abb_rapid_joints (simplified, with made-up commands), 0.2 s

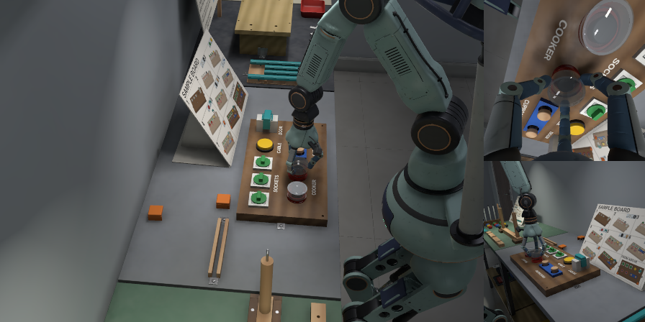R joints 21 24 132 11 16 -32, 307 -131 825, 0 0 -100, 100 1 0, 51, tips 0 -31 146, 31 18 146, -28 18 146. Torso joints 258. Base. Camera 331 1241 1982, 8 -76 -64, -99 -11 0
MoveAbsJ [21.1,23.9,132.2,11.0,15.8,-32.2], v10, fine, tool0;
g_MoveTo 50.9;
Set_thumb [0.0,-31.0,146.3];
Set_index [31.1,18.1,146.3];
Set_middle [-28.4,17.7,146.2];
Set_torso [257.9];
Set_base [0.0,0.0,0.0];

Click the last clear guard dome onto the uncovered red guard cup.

MoveAbsJ [21.2,24.5,131.8,11.7,16.1,-32.9], v20, fine, tool0;
g_MoveTo 36.0;
Set_thumb [0.0,-5.0,134.3];
Set_index [-1.9,-1.9,128.3];
Set_middle [3.6,-1.3,128.2];
